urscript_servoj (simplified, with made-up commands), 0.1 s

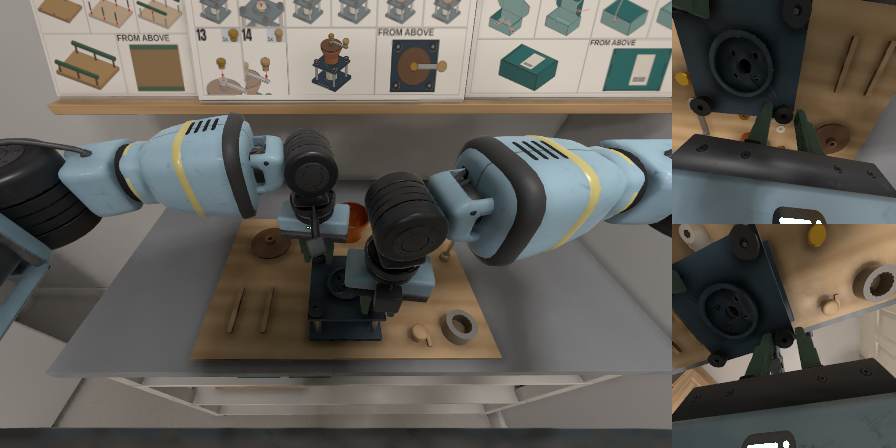R joints 121 27 -97 124 94 -83 -77, 355 -70 972, 0 0 -100, -12 -99 0, 31. L joints 116 19 -92 100 92 -88 74, 459 35 972, 0 0 -100, 12 99 0, 31. Torso joints 439. Base. Head 0 46. Camera 176 0 1352, 70 0 -72, 0 -100 0
right: servoj([2.1138, 0.4682, -1.6950, 2.1682, 1.6456, -1.4533, -1.3368])
right: rq_move(182)
left: servoj([2.0169, 0.3355, -1.6097, 1.7384, 1.6084, -1.5355, 1.2851])
left: rq_move(183)
set_torso([0.439])
set_base([0.000, 0.000, 0.0000])
set_head([0.0007, 0.7981])

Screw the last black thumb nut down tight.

right: servoj([2.1138, 0.4681, -1.6950, 2.1678, 1.6457, -1.4533, -1.3196])
right: rq_move(213)
left: servoj([2.0163, 0.3356, -1.6091, 1.7382, 1.6080, -1.5360, 1.2674])
left: rq_move(213)
set_head([0.0007, 0.7959])
